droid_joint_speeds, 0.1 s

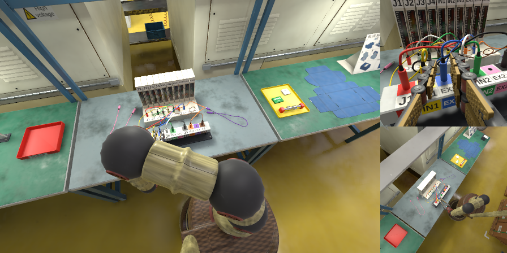R joints -60 22 50 105 -104 80 -3, 485 249 158, 95 -28 -16, -28 -96 1, 23. Torso joints 248. Base. Camera 42 181 923, 50 -12 -86, -23 -97 0

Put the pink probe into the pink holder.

[-0.10, -0.21, -0.30, 0.06, 0.63, -0.22, -0.48, 0.70, 0.000, 0.000, 0.000, 0.00]
